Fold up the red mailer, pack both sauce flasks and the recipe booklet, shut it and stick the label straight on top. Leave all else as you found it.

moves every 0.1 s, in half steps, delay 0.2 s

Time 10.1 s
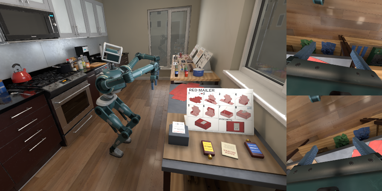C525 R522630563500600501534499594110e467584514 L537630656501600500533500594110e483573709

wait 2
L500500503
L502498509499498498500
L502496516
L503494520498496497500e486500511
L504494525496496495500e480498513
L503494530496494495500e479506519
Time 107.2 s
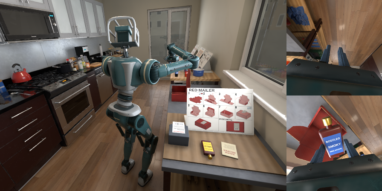C525 R573593578518597516434500575059e590559503 L480623631520591536412500548024e396565625

R536586520500552503500
R536586520500554503500e494530522
R534586522501554504500e493528523
R534584522499554506500
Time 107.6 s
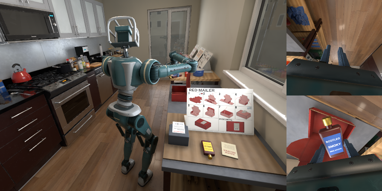C525 R581612583520598507469499595059e589567507 L480623631520591536412500548024e396565625

R534586522499552506500
R534586522500552503500
R532578518500550503500
R520548513500532503500
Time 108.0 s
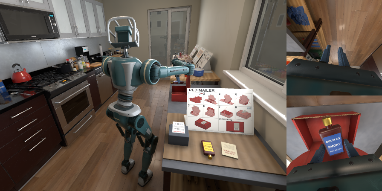C525 R588631588518598499508500600059e587575513 L480623631520591536412500548024e396565625

hold
R500498500
hold
hold
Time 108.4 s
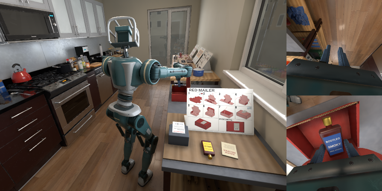C525 R592640590516599495527500596059e584580518 L480623631520591536412500548024e396565625

hold
hold
R499496498
hold
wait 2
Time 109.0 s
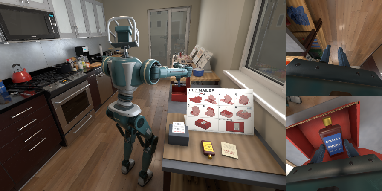C525 R592639589516599495527500596059e585580518 L480623631520591536412500548024e396565625

R524506504515498496500
R545518506525498493500
R540540502521498494500
R518560504510498497500e500522487
R504572502
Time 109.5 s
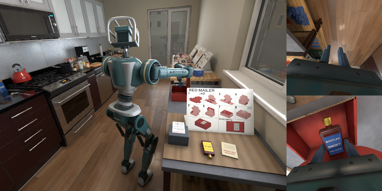C525 R596641590519598504526491596059e586581514 L480623631520591535412500548024e396565625

R501572502502500499500
R500564500
R500552500
R499538498
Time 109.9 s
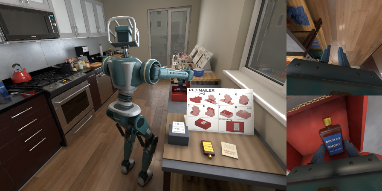C525 R599656591520598509525486596059e585587513 L480623631520591536412500548024e396565625

R499528498
R500512500
hold
hold
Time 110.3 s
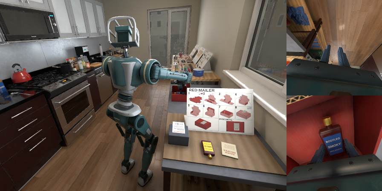C525 R599665590520598509525486596059e584592513 L480623631520591536412500548024e396565625

R500502500500500500510
R500502500500500500509
hold
hold
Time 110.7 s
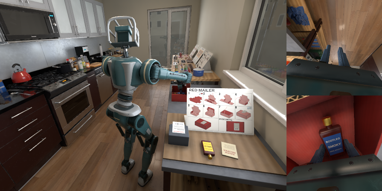C525 R599665590520598509525486596064e584592514 L480623631520591536412500548024e396565625

R500482500
R500450500
R500424500e514462492
R500416500e514456492
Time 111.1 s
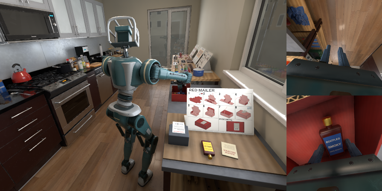C525 R599664590520598509525486596068e584592513 L480623631520591536412500548024e396565625

R500418500
R500420500
R500436500
R500468500
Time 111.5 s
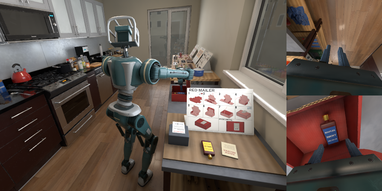C525 R599647590520597509525486596068e587584512 L480623631520591536412500548024e396565625

hold
hold
hold
hold
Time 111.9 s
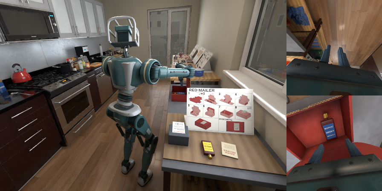C525 R599639591520598509525486596068e587580511 L480623631520591536412500548024e396565625

hold
R500502500 L500502500
hold
R500502500 L500502500
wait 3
R490458477505506496503
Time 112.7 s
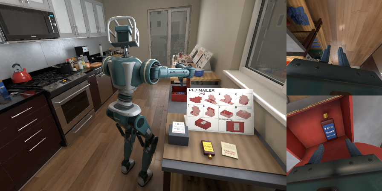C525 R599639590520598509525486596068e587581511 L480623631520591536412500548024e396565625

R480416455509510495505
R476392443512512493500e523458435
R476396443510514493503e518454438
R476396443510514493500
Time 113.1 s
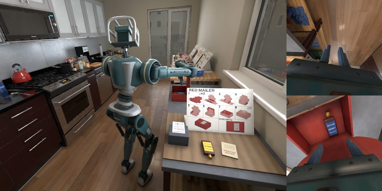C525 R596628584523596512529481594073e590578505 L480623631520591536412500548024e396565625

R478398441511514494500
R481402436511514494500
R489414433508516494503
R498426426506518495500
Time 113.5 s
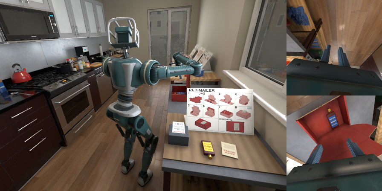C525 R591607572530594518537472588076e592569493 L480623631520591536412500548024e396566625

R508438418504518495500
R519450410502520496500
R528464402500524497500e491488419
R539476394500526497500
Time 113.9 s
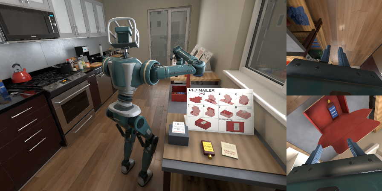C525 R592592556537591517546466582079e593565481 L480623631520591536412500548024e396566625

R544486390498526497500
R546490386498526497500
R546490386498526497500
R548490385498528497500
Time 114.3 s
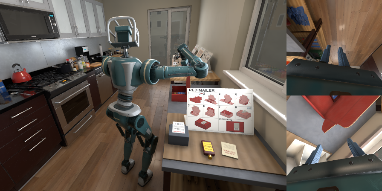C525 R600587534541590510560465572079e589564462 L480623631520591535412501548024e396565625

R548490385498528497500
R543492386498528497500
R538496385497526500500
R529500384497526500500e452516438
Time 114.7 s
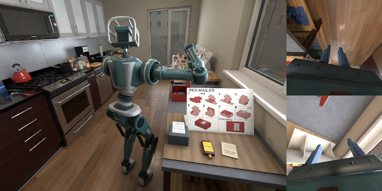C525 R610585509544590500572464559079e581567443 L480623631520591535412501548024e396565625

R521502383498528501500
R511506383497528502500
R504510384496526505500e428490439 Le500498500
R494514381498526507500e412466434 Le502498499
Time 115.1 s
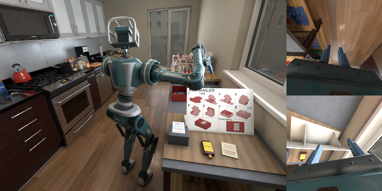C525 R615585484543590491583465544079e570570429 L480623631520591536412500548024e396566625

R488516380498526507500e401448440
R484516381498526507500e398438453
R483516379498528507500e405446465
R482518382498528507500e423474476
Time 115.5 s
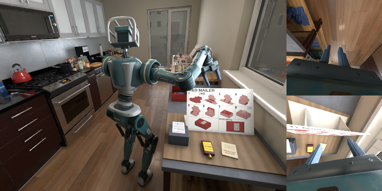C525 R613588459536591481591470528079e552565416 L480623631520591535412500548024e396565625

R483524387499526508500e441498482
R480534392499524508500e449506486
R477542401502522509500
R477550417502518509500
